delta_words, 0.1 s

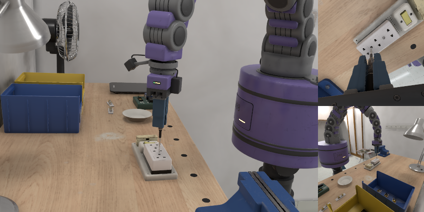R 20 300 850, 0 100 0, 26 0 97, 14. Base. Camera 443, 2 29 96, 100 -6 0

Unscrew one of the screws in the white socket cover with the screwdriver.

R left 1 away 1 tipaway 0 close 9 B500500500
